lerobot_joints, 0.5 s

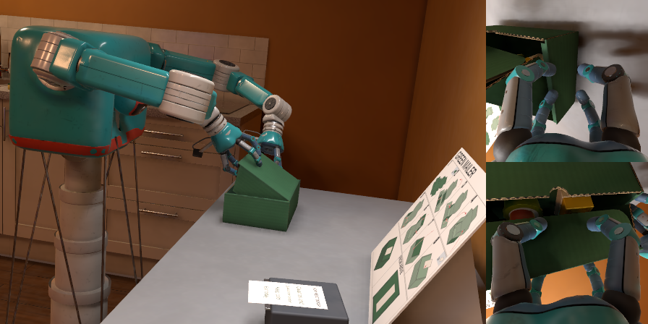R joints 78 35 -82 121 33 -78 63, 455 -25 128, 65 25 -72, 45 63 63, 69, tips 0 -41 124, 41 0 123, 0 41 123, -43 0 123. L joints 73 49 -79 85 114 -55 -13, 495 118 74, -7 -54 -84, -63 68 -39, 42, tips 0 28 123, 28 0 124, 0 -28 123, -28 0 123. Torso joints 436. Base. Camera 548 -1447 433, -7 98 -21, 99 9 9
{"right_j1.pos": 77.6, "right_j2.pos": 35.5, "right_j3.pos": -81.8, "right_j4.pos": 120.8, "right_j5.pos": 32.5, "right_j6.pos": -78.3, "right_j7.pos": 62.8, "right_grip.pos": 55, "right_thumb_x.pos": 0.0, "right_thumb_y.pos": -41.4, "right_thumb_z.pos": 123.5, "right_index_x.pos": 41.3, "right_index_y.pos": 0.0, "right_index_z.pos": 123.4, "right_middle_x.pos": 0.0, "right_middle_y.pos": 41.4, "right_middle_z.pos": 123.0, "right_ring_x.pos": -43.1, "right_ring_y.pos": 0.0, "right_ring_z.pos": 123.0, "left_j1.pos": 72.7, "left_j2.pos": 48.5, "left_j3.pos": -79.1, "left_j4.pos": 85.2, "left_j5.pos": 113.5, "left_j6.pos": -55.1, "left_j7.pos": -13.2, "left_grip.pos": 33, "left_thumb_x.pos": 0.0, "left_thumb_y.pos": 27.6, "left_thumb_z.pos": 123.2, "left_index_x.pos": 27.6, "left_index_y.pos": 0.0, "left_index_z.pos": 123.6, "left_middle_x.pos": 0.0, "left_middle_y.pos": -27.5, "left_middle_z.pos": 123.3, "left_ring_x.pos": -27.8, "left_ring_y.pos": 0.0, "left_ring_z.pos": 123.2, "t1.pos": 435.5, "forward.pos": 0.0, "left.pos": 0.0, "turn_left.pos": 0.0}

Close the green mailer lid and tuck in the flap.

{"right_j1.pos": 77.1, "right_j2.pos": 36.5, "right_j3.pos": -79.2, "right_j4.pos": 117.6, "right_j5.pos": 45.0, "right_j6.pos": -73.4, "right_j7.pos": 59.3, "right_grip.pos": 55, "right_thumb_x.pos": 0.0, "right_thumb_y.pos": -41.6, "right_thumb_z.pos": 122.7, "right_index_x.pos": 42.2, "right_index_y.pos": 0.0, "right_index_z.pos": 123.2, "right_middle_x.pos": 0.0, "right_middle_y.pos": 41.6, "right_middle_z.pos": 123.0, "right_ring_x.pos": -40.1, "right_ring_y.pos": 0.0, "right_ring_z.pos": 123.0, "left_j1.pos": 72.7, "left_j2.pos": 47.8, "left_j3.pos": -79.7, "left_j4.pos": 84.6, "left_j5.pos": 113.1, "left_j6.pos": -55.4, "left_j7.pos": -12.8, "left_grip.pos": 34, "left_thumb_x.pos": 0.0, "left_thumb_y.pos": 27.3, "left_thumb_z.pos": 123.1, "left_index_x.pos": 27.7, "left_index_y.pos": 0.0, "left_index_z.pos": 122.9, "left_middle_x.pos": 0.0, "left_middle_y.pos": -28.4, "left_middle_z.pos": 124.6, "left_ring_x.pos": -27.3, "left_ring_y.pos": 0.0, "left_ring_z.pos": 123.2, "t1.pos": 434.6, "forward.pos": 0.2, "left.pos": 0.0, "turn_left.pos": 0.0}
